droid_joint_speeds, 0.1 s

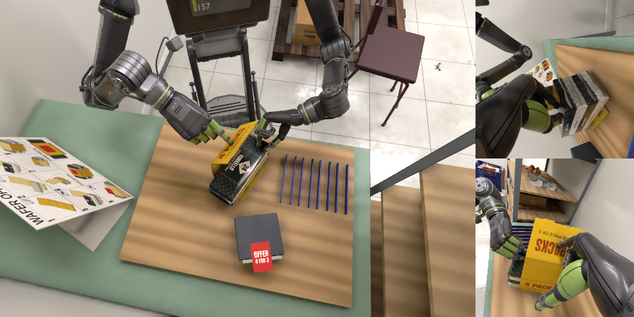R joints 35 33 -21 127 60 -84 27, 423 -83 242, -2 39 -92, 84 51 19, 72, tips 15 -12 123, 16 106 124, 6 44 74, -10 40 66, -22 39 59. L joints 23 27 -23 105 88 -75 -122, 445 47 127, 57 -60 -56, 72 69 -1, 1, tips 15 -35 124, 16 -58 126, 6 -44 75, -10 -40 67, -22 -39 60. Torso joints 447. Base. Camera 737 -72 797, -37 5 -93, 20 98 -2

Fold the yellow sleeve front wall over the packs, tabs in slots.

[0.21, -0.21, -0.40, -0.31, -0.28, 0.10, -0.36, 0.25, 0.000, 0.000, 0.000, 0.000, 0.000, 0.000, 0.000, 0.000, 0.000, 0.000, 0.000, 0.000, 0.000, 0.000, 0.000, -0.01, 0.00, 0.00, 0.01, 0.00, 0.00, 0.01, 0.98, 0.000, 0.000, 0.000, 0.000, 0.000, 0.000, 0.000, 0.000, 0.000, 0.000, 0.000, 0.000, 0.000, 0.000, 0.000, 0.000, 0.000, 0.000, 0.00]
